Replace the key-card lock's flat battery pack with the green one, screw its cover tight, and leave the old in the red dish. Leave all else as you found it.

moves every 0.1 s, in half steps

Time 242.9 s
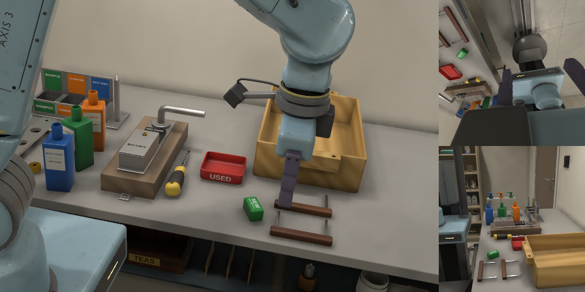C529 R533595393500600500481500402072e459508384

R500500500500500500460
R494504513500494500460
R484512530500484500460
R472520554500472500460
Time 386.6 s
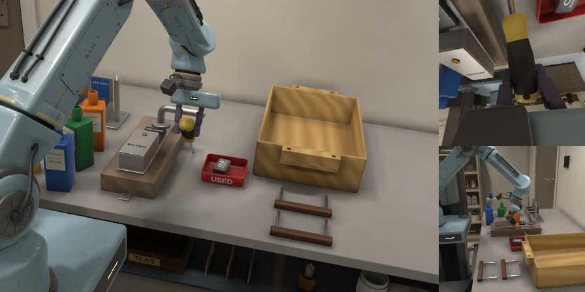C529 R489634487494592461599501486032e467536447

R495554459524500497500
R495558465524500497500
R495558469525500496500
R495560477525500496500
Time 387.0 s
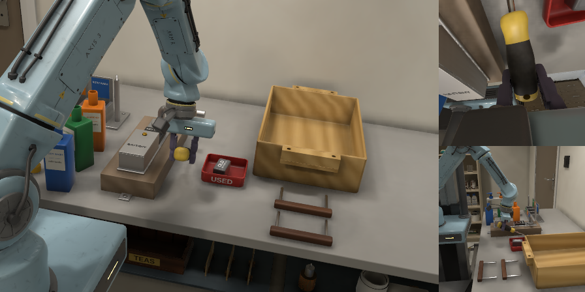C529 R488647479496598480599501486032e470533441

R498562482525500496500
R499560487522500496500
R499548492517500497500
R498532496511500498511
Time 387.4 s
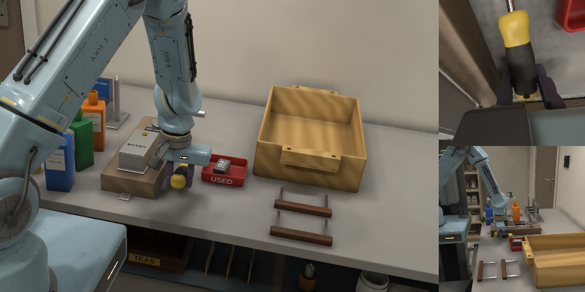C529 R487659476499600497599501486032e474535441

R500514500506500499500
hold
R500500500
hold
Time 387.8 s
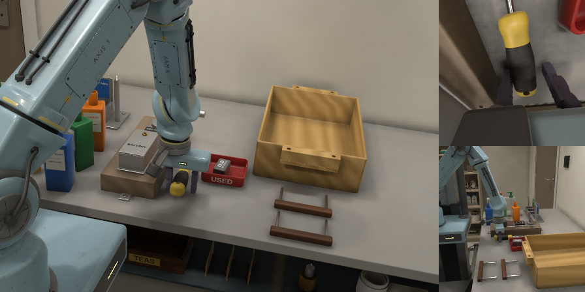C529 R487661476499600500599501486043e475536441

hold
R498496499
R497490500
R497472500
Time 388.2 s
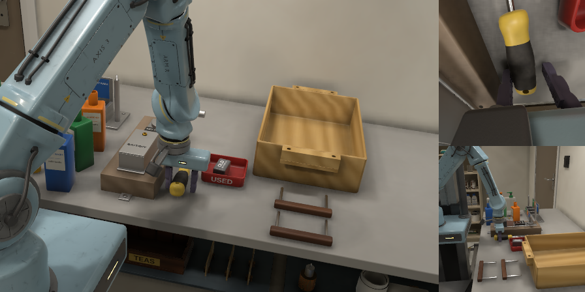C529 R487660475499600499599501486043e474535441

R500450500
R502426494
R504412491
R505412479
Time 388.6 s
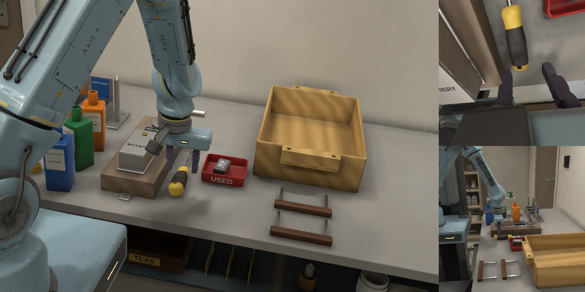C529 R487645475499600500599501486043e470526431

R508424471
R507442476
R506462482
R501482491
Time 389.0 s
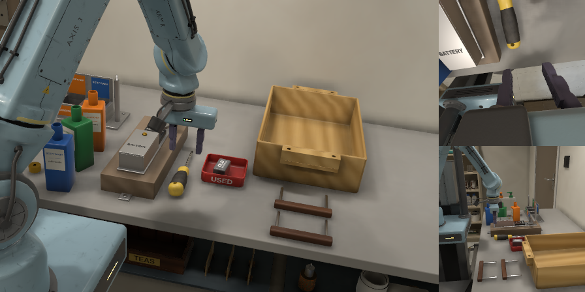C529 R489632469499600500599501486043e466518421

hold
hold
hold
hold
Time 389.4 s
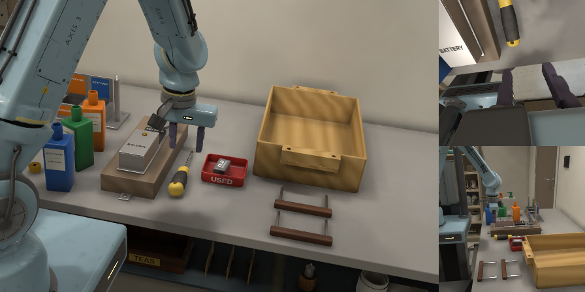C529 R489631469499600500599501486043e466518420

hold
hold
hold
hold
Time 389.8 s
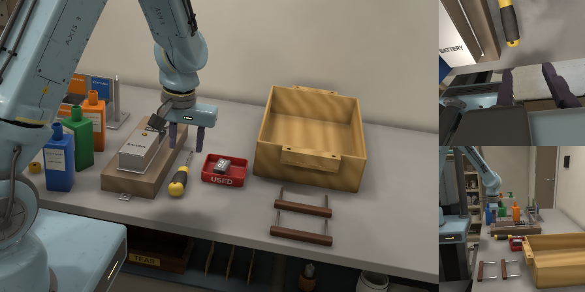C529 R489631469499600500599501486043e466518420

done
